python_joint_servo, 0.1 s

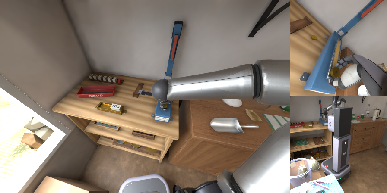R joints 159 32 34 127 -84 -70 113, 431 -147 896, -1 1 -100, 74 -67 -1, 33, tips 13 16 104, 20 62 105, 5 62 105, -8 33 55. Torso joints 608. Base. Head -7 46. Camera 130 -10 1283, 69 -8 -72, -12 -99 0
arm.servo_j([2.770, 0.557, 0.598, 2.224, -1.463, -1.218, 1.974])
arm.gripper.move(0.033)
arm.move_thumb(0.013, 0.016, 0.104)
arm.move_index(0.020, 0.062, 0.105)
arm.move_middle(0.005, 0.062, 0.105)
arm.move_ring(-0.008, 0.033, 0.055)
torso.move(0.608)
base.move(0.000, 0.000, 0.000)
head.move(-0.122, 0.800)

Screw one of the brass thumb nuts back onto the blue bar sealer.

arm.servo_j([2.738, 0.957, 0.656, 2.326, -1.692, -1.083, 1.343])
arm.move_thumb(0.013, 0.017, 0.104)
arm.move_index(0.020, 0.061, 0.105)
head.move(-0.124, 0.799)
